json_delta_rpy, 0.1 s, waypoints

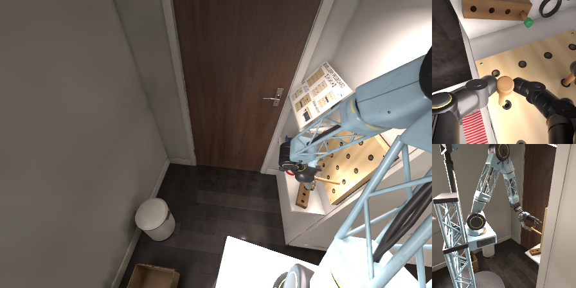R 542 -91 273, 31 -60 -74, 93 5 36, 16, tips 0 -20 175, 30 95 176, 0 19 177, -30 94 177. Base. Camera 16 227 939, 66 20 -73, 29 -96 0

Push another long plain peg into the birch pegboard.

{"arm": {"position": {"x": -3.2, "y": -3.1, "z": 4.0}, "rotation": {"roll": -2.3, "pitch": 6.4, "yaw": 6.1}, "grip": 0.01, "thumb": {"thumb_x": 0.0, "thumb_y": 25.1, "thumb_z": -11.8}, "index": {"index_x": 0.0, "index_y": -0.5, "index_z": -0.1}, "middle": {"middle_x": 0.0, "middle_y": -37.6, "middle_z": -19.8}, "ring": {"ring_x": 0.0, "ring_y": -0.1, "ring_z": 0.1}}}
